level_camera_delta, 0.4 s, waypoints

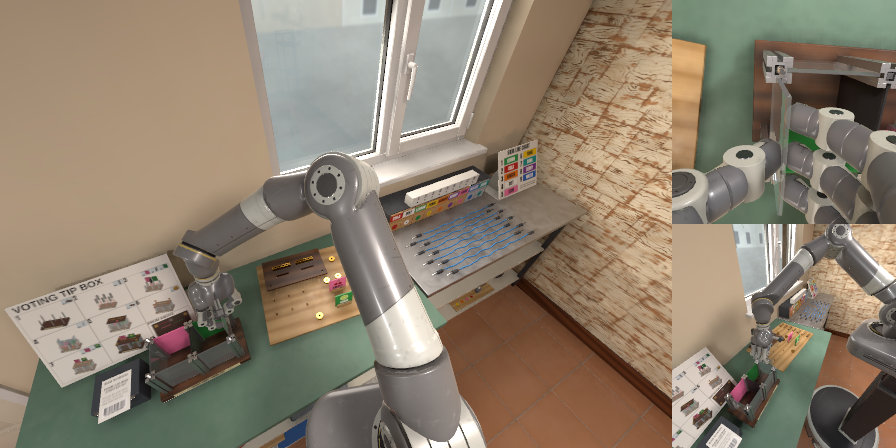R -347 749 380, -10 99 -7, -87 -12 -48, 0, tips 0 -13 175, 30 9 177, 0 9 178, -30 8 178. Base. Camera 962, 0 70 71, 100 0 0

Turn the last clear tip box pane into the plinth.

R500563499500500500500t500522489i500489496m500489495r500489495 B500500500
